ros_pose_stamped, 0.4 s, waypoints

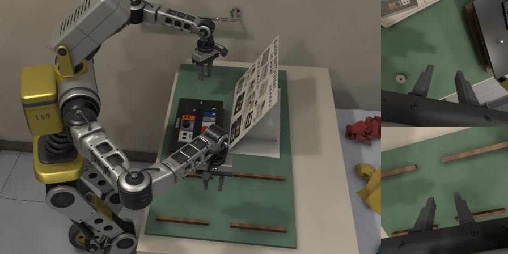R 420 -360 131, 0 0 -100, -94 34 0, 34. L 551 233 117, 0 -6 -100, -86 -51 3, 40. Base. Camera 99 -1337 1311, 18 72 -67, 97 -24 1
right_pose: {position: {x: 0.4197, y: -0.3597, z: 0.1310}, orientation: {x: 0.575, y: -0.818, z: 0.001, w: 0.001}}
right_gripper: {position: 0.0341}
left_pose: {position: {x: 0.5515, y: 0.2334, z: 0.1166}, orientation: {x: 0.870, y: -0.492, z: 0.014, w: 0.027}}
left_gripper: {position: 0.0405}
base: {forward: 0.0000, left: 0.0000, turn_left: 0.000}

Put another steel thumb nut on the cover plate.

right_pose: {position: {x: 0.4199, y: -0.3598, z: 0.1312}, orientation: {x: 0.575, y: -0.818, z: 0.001, w: 0.001}}
left_pose: {position: {x: 0.5970, y: 0.3554, z: 0.0933}, orientation: {x: 0.906, y: -0.423, z: 0.001, w: -0.001}}
